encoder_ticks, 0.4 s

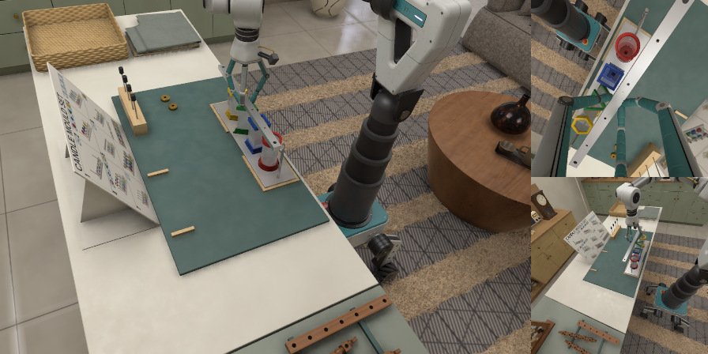R joints 105 44 -105 107 -81 83 -119, 454 -122 968, -4 0 -100, 100 1 -4, 14, tips 0 -21 199, 3 9 197, -7 8 196. Torso joints 352. Base. Camera 881 711 1664, -37 -58 -73, -89 44 10
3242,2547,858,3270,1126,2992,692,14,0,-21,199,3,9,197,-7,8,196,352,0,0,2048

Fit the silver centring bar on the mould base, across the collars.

3252,2598,844,3350,1121,2988,716,0,0,-1,192,-6,-7,191,2,-2,192,351,0,0,2048
